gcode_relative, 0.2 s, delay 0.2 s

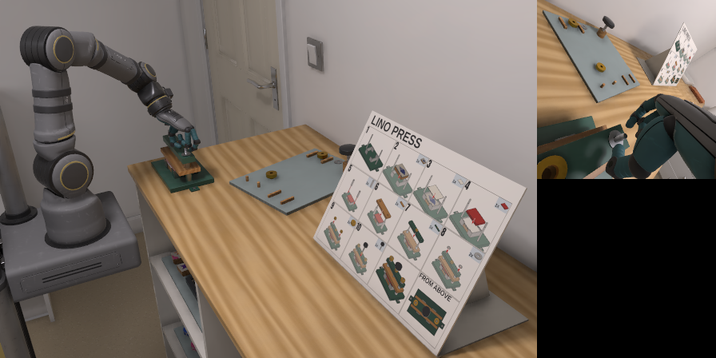R 367 113 1045, 1 -1 -100, 51 -86 1, 17, tips 14 18 91, 14 59 92, 5 36 56. Base. Camera -3 -1328 1652, 34 83 -43, 91 -41 -7

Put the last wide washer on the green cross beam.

G91 G1 X52.5 Y-15.7 Z10.5 A0.3 B1.1 C20.2 S39.7
M100 (thumb) -0.5 -1.3 0.3
M100 (index) -0.4 0.7 1.2
M100 (middle) 0.0 -0.1 1.0
